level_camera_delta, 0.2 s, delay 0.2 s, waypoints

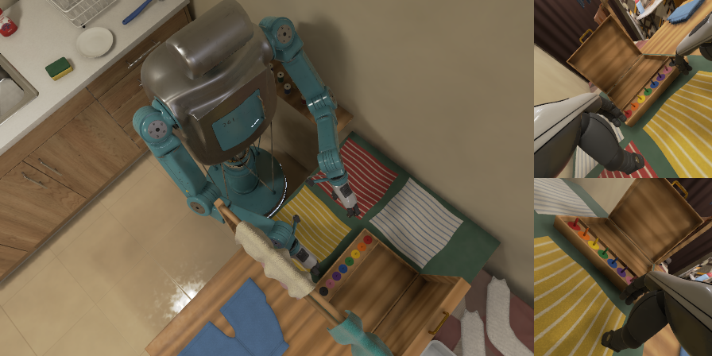R 65 1383 193, 0 100 0, 75 0 -67, 62, tips 15 9 125, 21 85 125, 4 86 125. L 197 1292 373, 1 100 -1, -63 2 77, 62, tips 15 -9 125, 21 -85 125, 4 -85 125. Base. Camera 2226, -5 94 35, 100 6 0

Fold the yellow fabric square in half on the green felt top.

R500500500499500500501t500499500i500500500m500500500 L505556463500500500501t500500500i500500500m500500500 B500500500
